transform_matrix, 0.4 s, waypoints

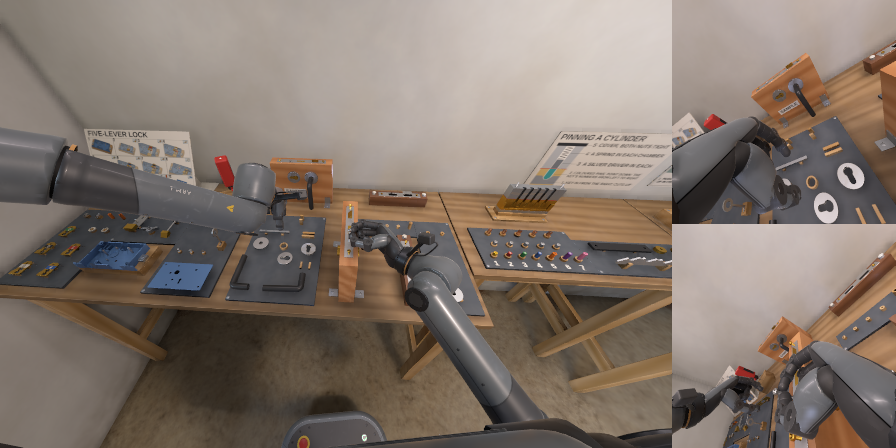R 502 -67 201, 23 97 -2, 94 -22 -26, 0, tips 17 37 108, 24 51 109, 6 44 69, -13 41 61. L 608 120 164, 0 0 -100, -99 -12 0, 25, tips 17 -18 123, 26 -75 125, 6 -44 74, -13 -40 67. Base. Camera 131 -6 612, 70 -5 -71, -7 -100 0
right matrix: 0.256 0.940 0.228 0.502 -0.043 -0.225 0.974 -0.067 0.966 -0.259 -0.017 0.201; gripper: 0.000; thumb: 0.017 0.037 0.108; index: 0.024 0.051 0.109; middle: 0.006 0.044 0.069; ring: -0.013 0.041 0.061
left matrix: 0.119 -0.993 0.003 0.608 -0.993 -0.119 0.001 0.120 0.000 -0.003 -1.000 0.164; gripper: 0.025; thumb: 0.017 -0.018 0.123; index: 0.026 -0.075 0.125; middle: 0.006 -0.044 0.074; ring: -0.013 -0.040 0.067
base: 0.000 0.000 0.000

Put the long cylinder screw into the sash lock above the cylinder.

right matrix: 0.256 0.940 0.227 0.502 -0.043 -0.224 0.974 -0.066 0.966 -0.259 -0.017 0.201; gripper: 0.007; thumb: 0.017 0.028 0.108; index: 0.025 0.062 0.109; middle: 0.006 0.044 0.071; ring: -0.013 0.041 0.064
left matrix: 0.119 -0.993 0.003 0.608 -0.993 -0.119 0.000 0.120 0.000 -0.003 -1.000 0.164; gripper: 0.026; middle: 0.006 -0.044 0.075
